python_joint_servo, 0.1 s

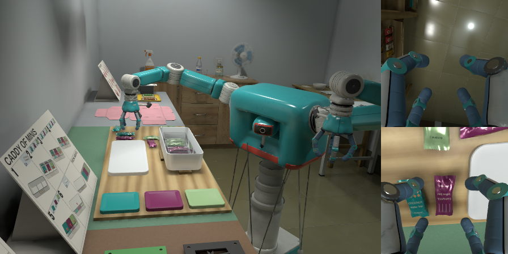R joints 99 76 -93 75 108 -84 3, 544 -451 864, 0 0 -100, 97 24 0, 73, tips 0 -43 123, 43 0 123, 0 43 123, -43 0 123. L joints 96 110 -64 116 -63 104 -116, 335 443 990, 0 0 -100, -85 -52 0, 57, tips 0 35 123, 35 0 123, 0 -35 123, -35 0 123. Torso joints 284. Base. Camera 1209 865 1323, -59 -75 -30, -80 60 5
right.servo_j([1.723, 1.329, -1.626, 1.305, 1.886, -1.467, 0.049])
right.gripper.move(0.073)
right.move_thumb(0.000, -0.043, 0.123)
right.move_index(0.043, 0.000, 0.123)
right.move_middle(0.000, 0.043, 0.123)
right.move_ring(-0.043, 0.000, 0.123)
left.servo_j([1.672, 1.917, -1.124, 2.028, -1.092, 1.814, -2.021])
left.gripper.move(0.057)
left.move_thumb(0.000, 0.035, 0.123)
left.move_index(0.035, 0.000, 0.123)
left.move_middle(0.000, -0.035, 0.123)
left.move_ring(-0.035, 0.000, 0.123)
torso.move(0.284)
base.move(0.000, 0.000, 0.000)

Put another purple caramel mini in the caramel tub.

right.servo_j([1.683, 1.314, -1.653, 1.294, 1.875, -1.398, 0.070])
right.gripper.move(0.074)
right.move_middle(0.000, 0.044, 0.123)
right.move_ring(-0.044, 0.000, 0.123)
left.servo_j([1.668, 1.918, -1.128, 2.031, -1.094, 1.809, -2.022])
left.move_thumb(0.000, 0.034, 0.123)
left.move_middle(0.000, -0.035, 0.124)
torso.move(0.285)
